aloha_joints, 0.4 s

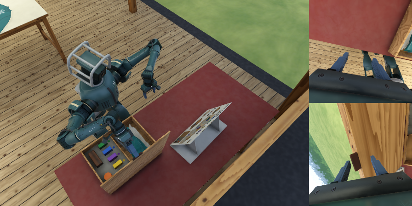R joints 137 44 -99 81 83 -92 -39, 557 -319 438, 67 -24 -71, -66 24 -71, 60. L joints 126 54 -102 128 -64 91 52, 326 190 183, 1 0 -100, -33 -94 0, 71. Torso joints 288. Base. Camera 892 -612 1485, -31 47 -82, 86 51 -3
[2.195, 0.945, -1.783, 2.225, -1.109, 1.589, 0.905, 0.64, 2.395, 0.767, -1.736, 1.408, 1.445, -1.605, -0.676, 0.54, 0.288, 0.000, 0.000, 0.000]

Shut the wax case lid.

[2.195, 0.941, -1.783, 2.223, -1.110, 1.590, 0.908, 0.64, 2.383, 0.772, -1.735, 1.404, 1.435, -1.582, -0.685, 0.50, 0.288, 0.000, 0.000, 0.000]
